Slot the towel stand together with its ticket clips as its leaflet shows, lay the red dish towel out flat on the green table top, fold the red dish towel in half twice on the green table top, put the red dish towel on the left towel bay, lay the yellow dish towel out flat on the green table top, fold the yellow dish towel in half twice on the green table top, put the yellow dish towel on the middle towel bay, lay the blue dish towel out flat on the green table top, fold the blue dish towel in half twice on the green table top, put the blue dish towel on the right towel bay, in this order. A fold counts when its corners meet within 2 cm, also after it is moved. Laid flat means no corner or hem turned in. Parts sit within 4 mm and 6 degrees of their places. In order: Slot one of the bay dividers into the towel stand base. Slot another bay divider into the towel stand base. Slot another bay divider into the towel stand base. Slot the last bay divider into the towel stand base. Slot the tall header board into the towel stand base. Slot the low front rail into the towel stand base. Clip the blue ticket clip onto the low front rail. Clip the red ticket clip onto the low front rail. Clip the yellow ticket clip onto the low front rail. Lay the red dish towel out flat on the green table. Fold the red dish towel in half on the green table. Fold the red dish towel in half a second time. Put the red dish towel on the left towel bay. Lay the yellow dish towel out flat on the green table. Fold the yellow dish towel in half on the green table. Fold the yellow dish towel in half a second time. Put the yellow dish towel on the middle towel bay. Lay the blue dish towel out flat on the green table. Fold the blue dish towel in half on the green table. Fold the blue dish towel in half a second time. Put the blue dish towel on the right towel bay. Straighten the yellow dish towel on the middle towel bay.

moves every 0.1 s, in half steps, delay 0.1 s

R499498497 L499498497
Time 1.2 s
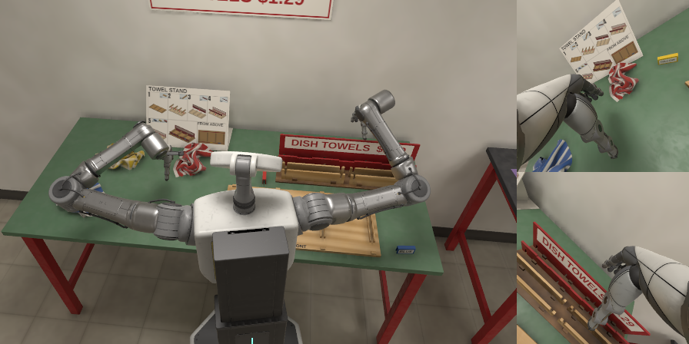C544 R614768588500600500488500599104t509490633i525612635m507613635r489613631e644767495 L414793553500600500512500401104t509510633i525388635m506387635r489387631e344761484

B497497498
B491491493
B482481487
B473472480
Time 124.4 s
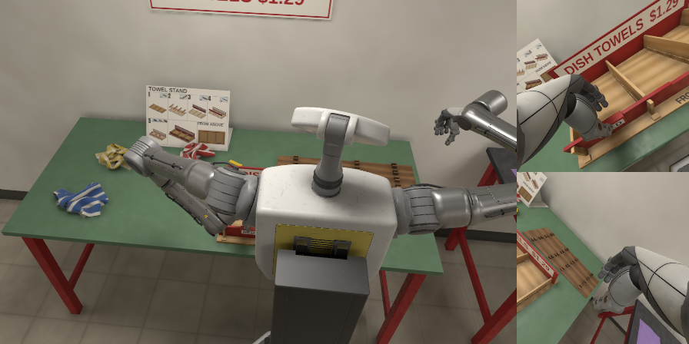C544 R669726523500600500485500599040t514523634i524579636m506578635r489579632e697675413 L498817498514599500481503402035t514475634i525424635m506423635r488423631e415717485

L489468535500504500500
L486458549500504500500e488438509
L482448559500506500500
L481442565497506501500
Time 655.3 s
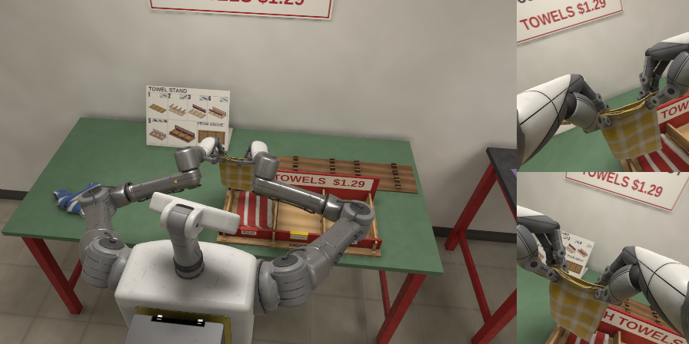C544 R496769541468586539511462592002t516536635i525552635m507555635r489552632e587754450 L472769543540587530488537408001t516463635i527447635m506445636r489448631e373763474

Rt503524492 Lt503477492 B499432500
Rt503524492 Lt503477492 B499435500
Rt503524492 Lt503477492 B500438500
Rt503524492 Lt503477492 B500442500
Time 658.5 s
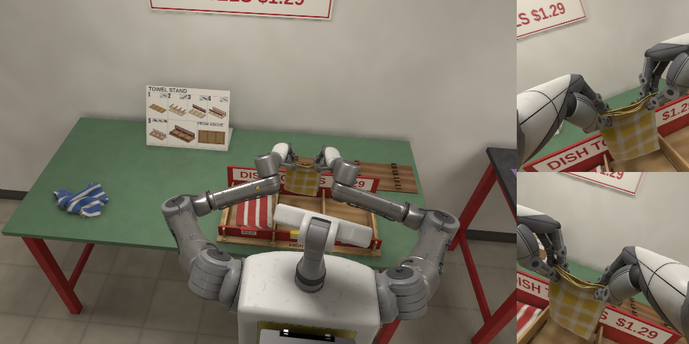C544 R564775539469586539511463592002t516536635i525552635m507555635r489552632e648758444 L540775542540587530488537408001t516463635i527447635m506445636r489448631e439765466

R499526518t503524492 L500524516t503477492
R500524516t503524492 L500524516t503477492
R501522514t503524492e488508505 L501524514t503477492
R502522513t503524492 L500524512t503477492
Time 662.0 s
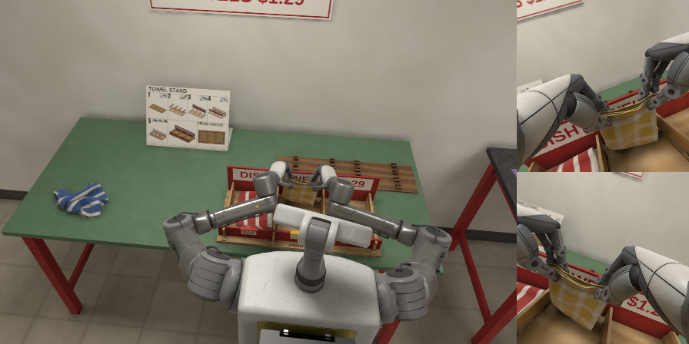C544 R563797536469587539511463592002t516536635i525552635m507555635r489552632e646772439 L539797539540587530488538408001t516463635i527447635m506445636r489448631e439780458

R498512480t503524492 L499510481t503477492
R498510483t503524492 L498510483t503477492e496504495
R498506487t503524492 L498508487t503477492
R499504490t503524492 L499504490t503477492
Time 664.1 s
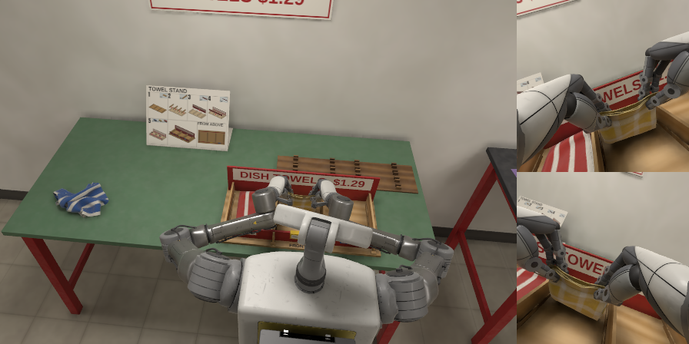C544 R563807526469586539512462592002t516536635i525552635m507555635r489552632e648780431 L538807529540587530488537408001t516463635i527447635m506445636r489448631e437788450

R497520477t503524492 L500522477t503477492
R499520478t503524492 L499520478t503477492
R499520478t503524492 L499520478t503477492e496512486
R499522478t503524492 L499522478t503477492e496512486
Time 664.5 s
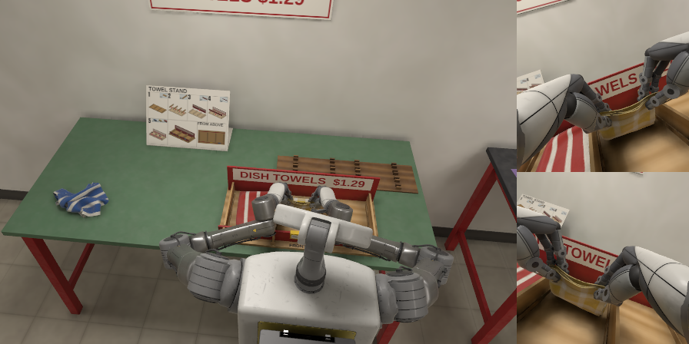C544 R562812521469586539511462592002t516536635i525552635m507555635r489552632e648784427 L538812524540587530488537408001t516463635i527447635m506445636r489448631e436791446

R498520480t503524492 L498520480t503477492e497512485
R497520482t503524492 L498520480t503477492e500514484
R498518483t503524492 L498516483t503477492e499512486
R498516483501500498500t503524492 L498516483503500499500t503477492e501512487
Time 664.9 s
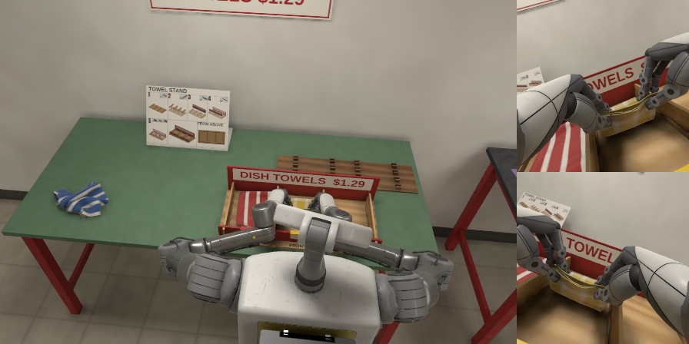C544 R562816517469586539512462592002t516536635i525552635m507555635r489552632e648787424 L538817520540587530488538408001t516463635i527447635m506445636r489448631e435794442

R498516483t503524492 L497516485t503477492
R499516486t503524492 L499516486t503477492
R499516486502500501500t503524492 L499516486t503477492
R499516486t503524492 L499516486t503477492
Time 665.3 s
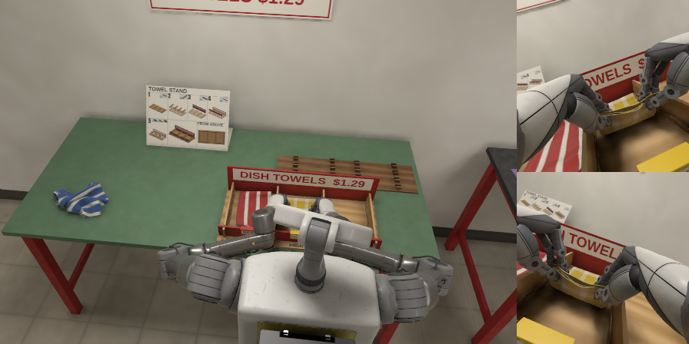C544 R562820514469586540511462592002t516536635i525552635m507555635r489552632e648790421 L537820517540586531489539408001t516463635i527447635m506445636r489448631e435797439

R499514486t503524492 L499514486t503477492
R499514486t503524492e500506493 L499514486t503477492
R498512487t503524492e500504496 L498512487502500501500t503477492
R500506493t503524492e499504497 L498506492t503477492
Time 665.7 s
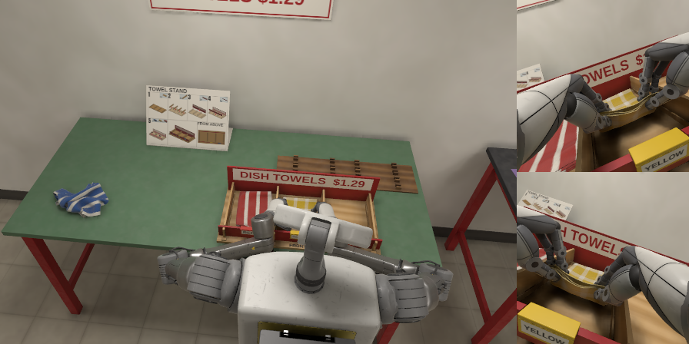C544 R561824511469586540511461591002t516536635i525552635m507555635r489552632e647792418 L537824514540586531489539408001t516463635i527447635m506445636r489448631e435799436

R500502496t503524492e498502499 L500502496t503477492
Rt503524492e499500502 L499500497t503477492
Rt503524492 Lt503477492
Rt503524492 Lt503477492
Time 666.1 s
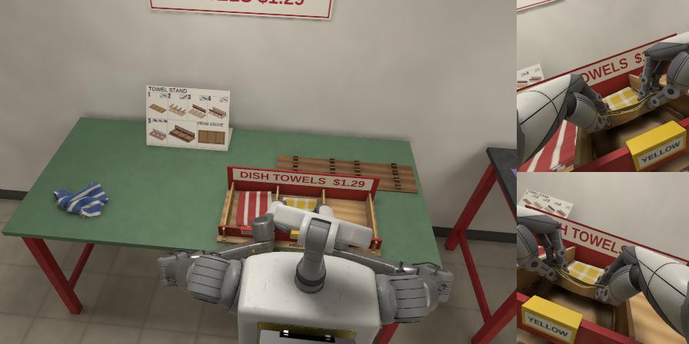C544 R561825511469586540511461591002t516536635i525552635m507555635r489552632e648793417 L537825514540586532488539409001t516463635i527447635m506445636r489448631e435800435

Rt503524492 Lt503477492
Rt503524492 Lt503477492
Rt503524492 Lt503477492
R499498497503500499500t502520493i498494497m500497498r500502500 Lt502481494i496508497m500504498r500497501
Rt500505497i501511502m500510500r500511501 Lt500496498i500493501m500491500r500488501
R499498497500500500500t498488499i502524502m500522501r500524502 Lt498513499i500476502m500479500r500477501
Rt497482499i502528501m500526501r500530499 Lt497520499i501472500m500474501r500475500
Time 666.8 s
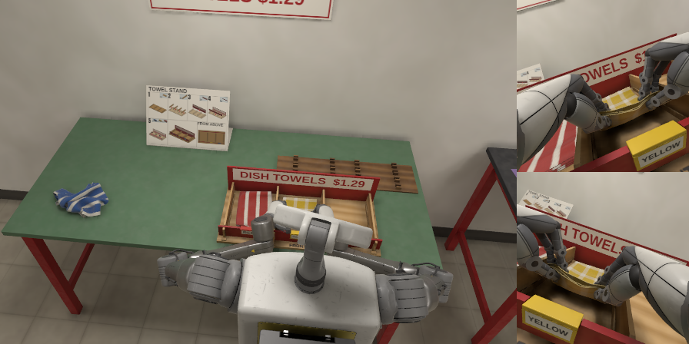C544 R561825510469586541511460591003t516536635i524553635m507557635r489555632e647793417 L537825514540586532488539409002t516463635i525446636m507443636r489445632e435800435

Rt497480500i499524499m500518500r500523499 Lt497521499i500475499m500481499r500483499
Rt498490500i499514498m500510499r500510498 Lt498511500i499486498m500490499r500491499
Ri499506499r500503499 Li499495499r500494499
Ri500501499 Lr500495500
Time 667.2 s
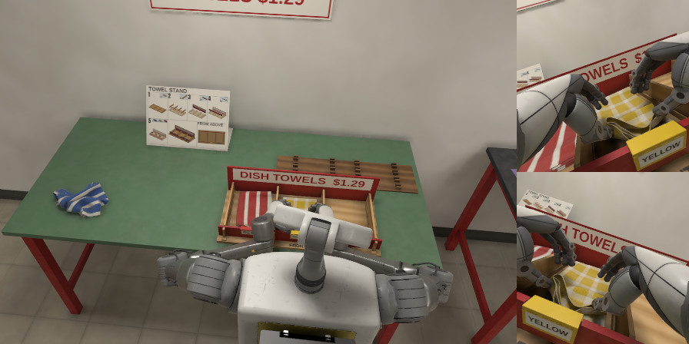C544 R561825510469586541511461591048t513518634i525582636m507582636r489584632e648793417 L537825514540586532488539409048t513482634i526417636m507418635r488421632e435800435

Lt500499500
hold
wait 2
R499496497 L500496496
hold
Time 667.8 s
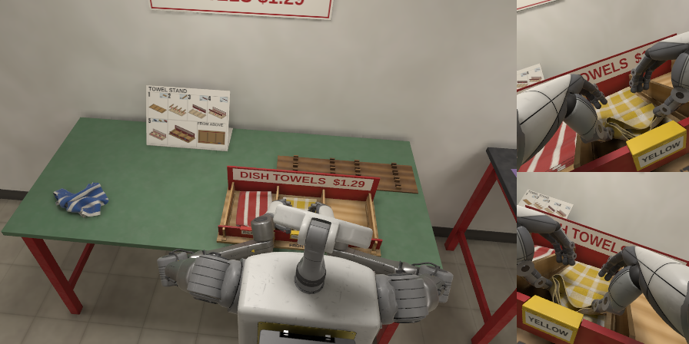C544 R561825510469586541511461591050t513518634i525583635m507584635r489584631e648793417 L537825514540586532488539409050t513482634i525416635m507416635r488416632e435800435

R499496497 L499496497
R499496497
R499496497 L499496497501500498500
R499496497
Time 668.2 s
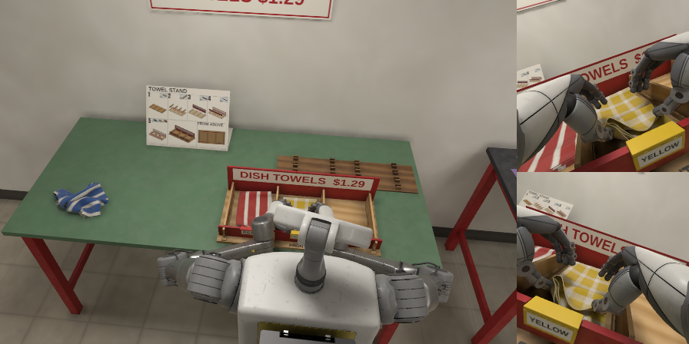C544 R561825510469586541511461591050t513518634i525583635m507584635r489584631e648793417 L537825513540586532488539409050t513482634i525416635m507416635r488416632e435800435

R499496497 L500496496
R499496497
R500496496 L499496497
R500494496 L499494497
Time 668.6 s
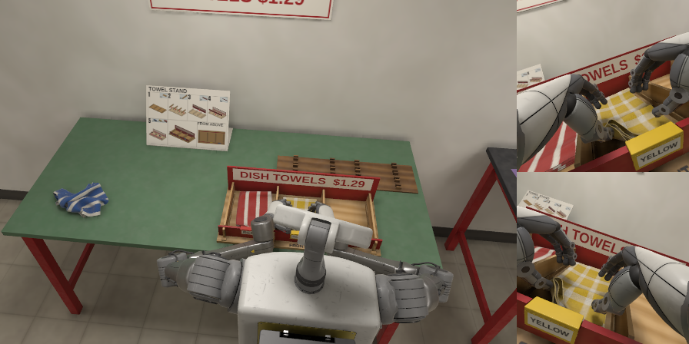C544 R561824510469586541511461591050t513518634i525583635m507584635r489584631e648793417 L537824513540586532489540409050t513482634i525416635m507416635r488416632e435800435

R500492496 L499492495
R499490495 L500490493
R498490492 L498490492
R500488493 L498488492
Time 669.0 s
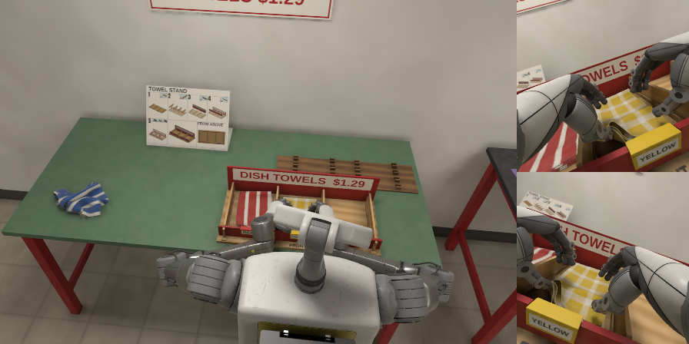C544 R561823509469586541511461591050t513518634i525583635m507584635r489584631e648793417 L537823512540586532489540409050t513482634i525416635m507416635r488416632e434800435

R500488493 L499488495
R500488493 L499488495
R500488493 L498488492
R500488493 L498488492
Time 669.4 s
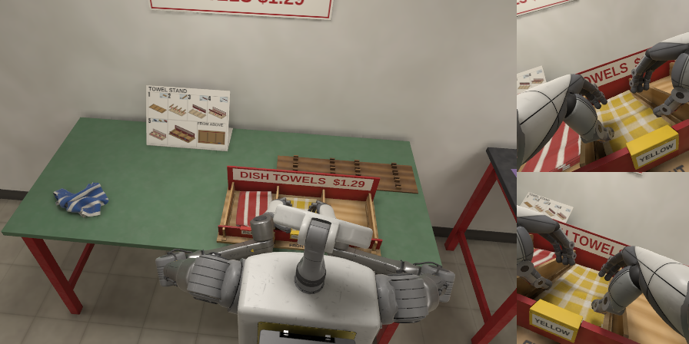C544 R561821508469586541511461591050t513518634i525583635m507584635r489584631e649792417 L537821511540586532489540409050t513482634i525416635m507416635r488416632e434800435

R499486490 L500486493
R499484490e506490506 L498484492e497490510
R499478490e507486508 L497478489
R500474488 L497474489
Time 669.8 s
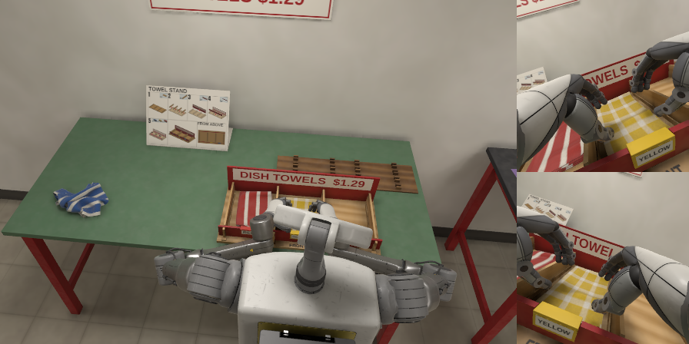C544 R561818506469586541511461591050t513518634i525583635m507584635r489584631e650791417 L536818510540586532489540409050t513482634i525416635m507416635r488416632e433799435

R501472487 L497470489
R501470487 L497468489
R500470488 L497470489
R499472490 L497472489
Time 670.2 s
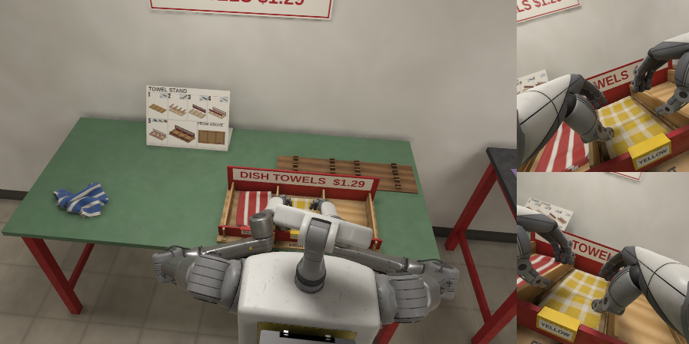C544 R561812504469586541511461591050t513518634i525583635m507584635r489584631e651789418 L536812508540586532489540409050t513482634i525416635m507416635r488416632e431797437

R499476490 L497478489
R500482493 L497484494
R500490496 L499490495
L499494497
